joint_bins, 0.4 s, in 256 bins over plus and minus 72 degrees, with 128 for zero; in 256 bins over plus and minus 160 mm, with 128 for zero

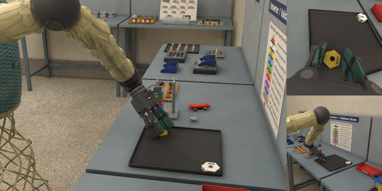R joints 112 26 46 112 55 73 -52, 785 -144 35, 58 -35 -74, -52 -85 0, 55. Torso joints 658. Base. Camera 799 -1257 591, -7 93 -36, 100 7 -1

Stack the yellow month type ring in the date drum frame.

129 128 128 129 128 127 127 84 128 128 128 128
